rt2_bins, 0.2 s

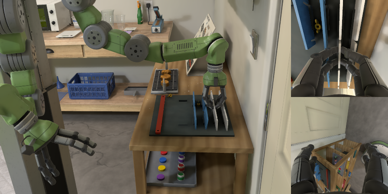R 335 -312 129, 56 22 -80, -73 -32 -60, 126, tips 18 -74 147, 18 74 147, -18 74 147, -18 -74 147. L 602 299 51, 1 -2 -100, 96 29 0, 0, tips 18 8 146, 18 -7 146, -18 -8 146, -18 7 146. Base. Camera 827 -863 640, -38 82 -42, 92 39 -6

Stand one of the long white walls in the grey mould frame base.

0 128 128 128 128 128 128 0 128 128 128 128 128 128 128 128 128 128 128 128 128 128 141 128 128 128 255 128 128 128 128 128 128 128 128 128 128 128 128 128 128 128
